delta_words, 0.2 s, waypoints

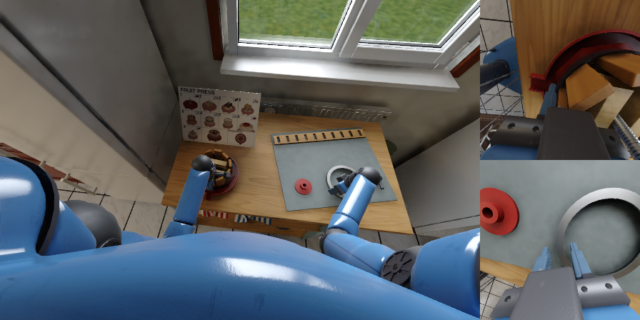R 465 868 307, -8 99 13, 86 1 51, 40. L -142 850 317, 0 100 -1, 21 1 98, 18. Base. Camera 910, 0 88 48, 100 0 0

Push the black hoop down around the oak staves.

R down 8 away 1 tipaway 0 L left 1 near 2 tipaway 0 close 2 B500500500
